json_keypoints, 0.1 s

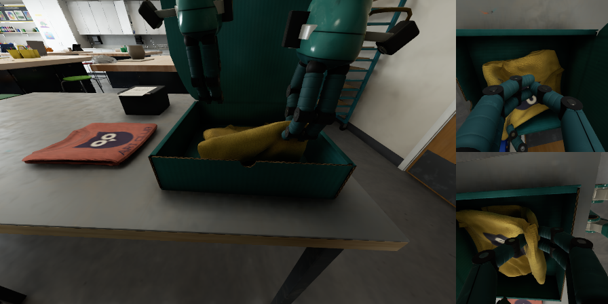R 413 -103 93, 8 5 -100, -99 8 -8, 13, tips 0 -14 145, 12 16 146, -12 15 147. L 485 26 124, 17 -9 -98, 98 -13 18, 0, tips 0 4 145, 12 -4 146, -12 -5 146. Base. Head 0 35. Camera 192 0 198, 82 0 -57, 0 -100 0
{"right": {"points": [403.1, -109.4, 212.8, 429.0, -104.6, 94.6, 396.5, -101.9, 92.1], "thumb": [0.0, -14.3, 144.9], "index": [11.5, 15.7, 146.0], "middle": [-11.5, 15.3, 146.6]}, "left": {"points": [465.4, 36.5, 241.5, 495.2, 25.0, 125.4, 475.6, 27.5, 121.8], "thumb": [0.0, 4.0, 144.6], "index": [11.5, -4.3, 146.5], "middle": [-11.5, -4.8, 145.9]}, "base": [0.0, 0.0, 0.000], "head": [0.001, 0.611]}

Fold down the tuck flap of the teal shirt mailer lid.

{"right": {"points": [408.0, -110.5, 226.7, 435.2, -105.6, 108.8, 402.5, -102.9, 105.9], "thumb": [0.0, -15.3, 145.9], "index": [11.5, 15.6, 145.8], "middle": [-11.5, 14.9, 146.6]}, "left": {"points": [463.0, 36.9, 239.9, 491.1, 28.6, 123.1, 471.4, 30.4, 120.0], "thumb": [0.0, 2.6, 144.2], "index": [11.5, -2.5, 145.5], "middle": [-11.5, -4.1, 145.6]}, "base": [-0.1, -0.1, 0.000]}
